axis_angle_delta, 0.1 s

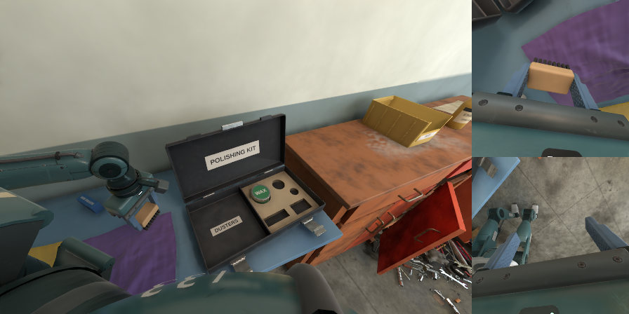R 333 -320 292, 0 -1 -100, 26 -97 0, 110. L 259 354 97, 0 0 -100, -100 -5 0, 64. Base. Head 20 41. Camera 108 29 536, 71 26 -66, 35 -94 0

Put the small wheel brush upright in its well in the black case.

right position: 0.0 0.0 0.0
left position: 2.2 -4.8 0.4; rotation: 0.00 0.00 -1.00 4.5; gripper: 5.8
base: 0.0 0.0 0.0
head: -0.1 0.0
